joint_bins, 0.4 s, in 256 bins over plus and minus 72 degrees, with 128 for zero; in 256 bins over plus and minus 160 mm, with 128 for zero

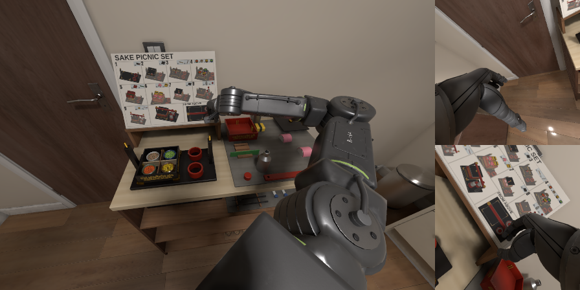R joints 107 84 -103 123 41 -69 62, 516 -401 1000, 27 -24 -93, 92 -23 32, 24, tips 12 20 104, 20 56 105, 5 57 105, -8 34 55, -18 32 50. L joints 8 116 20 114 107 -70 33, 428 341 1163, 0 0 -100, -100 0 0, 81, tips 13 10 103, 18 -89 104, 3 -90 105, -11 -90 102, -24 -88 86. Torso joints 654. Base. Head -42 43. Camera 114 -56 1330, 54 -50 -68, -67 -74 0

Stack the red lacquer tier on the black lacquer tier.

117 147 121 130 94 137 147 69 128 127 128 128 129 128 128 130 128 128 128 129 128 128 128 128 128 128 128 128 128 128 255 128 128 128 128 128 128 128 128 128 128 128 128 128 128 128 128 128 128 128 128 128
